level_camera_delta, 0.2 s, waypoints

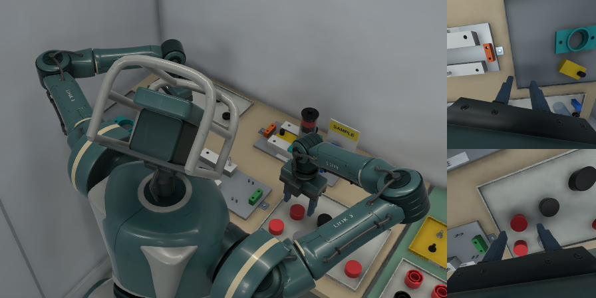R 209 1131 883, 1 100 -1, 76 -1 -65, 62. L -125 1080 1176, 0 100 0, -56 0 83, 35. Base. Camera 1192, 1 72 69, 100 -1 0

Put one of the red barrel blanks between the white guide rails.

R500500500 L452504552500508501500
